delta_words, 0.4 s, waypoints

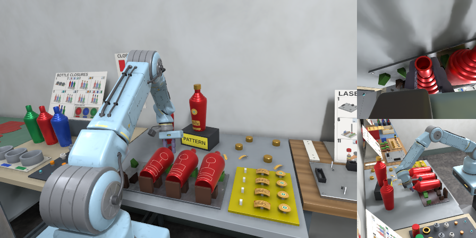R -86 453 854, 0 92 -38, 92 -14 -35, 27. Base. Camera 500, -3 34 94, 100 8 0

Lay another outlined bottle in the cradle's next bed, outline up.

R right 5 down 8 near 2 tipnear 10 ccw 1 tipright 28 close 27 B500501500
